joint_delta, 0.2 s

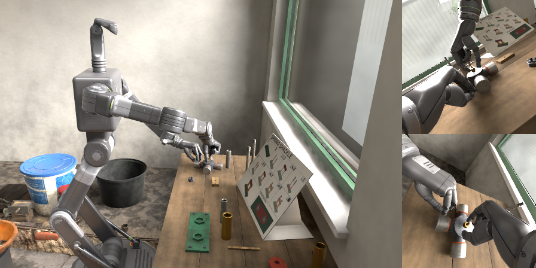R joints 81 22 -108 82 78 -32 9, 509 1 63, 0 -2 -100, 55 84 -1, 12, tips 15 28 124, 15 66 126, 6 43 73, -10 41 64, -22 40 58. L joints 27 40 -68 104 -28 -31 88, 456 58 24, 43 -36 -83, -80 27 -53, 0, tips 14 -40 123, 23 -49 125, 6 -49 125, -10 -41 60, -21 -40 54. Torso joints 391. Base. Camera 295 -1535 739, 10 94 -33, 99 -10 3

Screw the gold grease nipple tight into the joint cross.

R461492568425708444131496t500503500i500495500m499501500r500499502l501499501 L500499500499499500500500t500497499i500502499m500501500r500500500l500500500
